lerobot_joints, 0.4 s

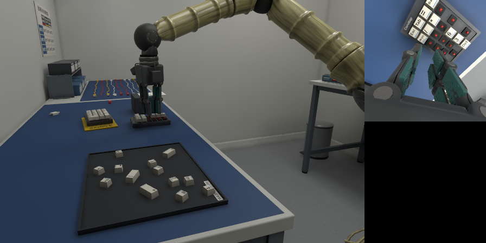R joints 141 35 31 94 -49 -70 83, 782 -308 931, 0 0 -100, -81 -58 0, 24. Torso joints 443. Camera 652 521 1129, 3 -96 -28, -100 -2 -1
{"j1.pos": 140.9, "j2.pos": 35.2, "j3.pos": 30.9, "j4.pos": 93.6, "j5.pos": -49.1, "j6.pos": -69.6, "j7.pos": 83.5, "grip.pos": 21, "t1.pos": 442.5}

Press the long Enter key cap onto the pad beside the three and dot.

{"j1.pos": 135.3, "j2.pos": 31.3, "j3.pos": 42.3, "j4.pos": 94.8, "j5.pos": -52.3, "j6.pos": -71.5, "j7.pos": 55.1, "grip.pos": 21, "t1.pos": 443.1}
